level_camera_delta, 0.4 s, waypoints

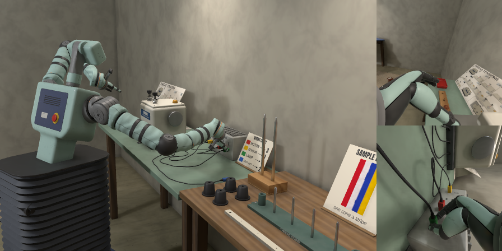R 187 577 1874, 62 74 27, -40 0 92, 3, tips 16 27 104, 14 49 106, 5 37 53. L -411 334 2204, 67 51 54, 64 -2 -77, 81, tips 13 10 103, 18 -89 104, 3 -89 105. Base. Camera 613, 0 24 97, 100 0 0

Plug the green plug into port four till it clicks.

R499500500500501500497t500504498i500495498m500501499 L503500500500500500500 B500500500
